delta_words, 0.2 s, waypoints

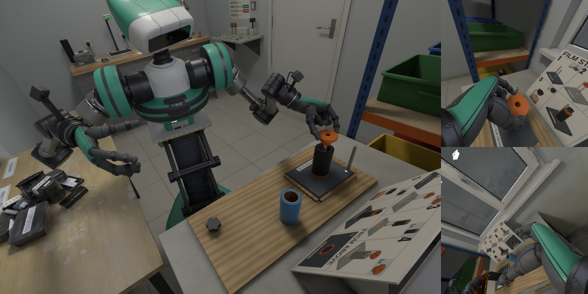R -227 247 383, 97 12 20, 17 24 -96, 96, tips 15 -12 123, 21 106 124, 4 106 125, -13 107 122, -28 104 102. L 282 396 545, 24 71 -66, -94 0 -34, 35, tips 15 -12 124, 15 -78 125, 6 -45 63, -10 -42 56, -22 -42 51. Camera 591, -8 60 80, 99 13 0

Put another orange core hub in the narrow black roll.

R right 0 L down 4 close 15t500487498i501512498r500501501l501501501
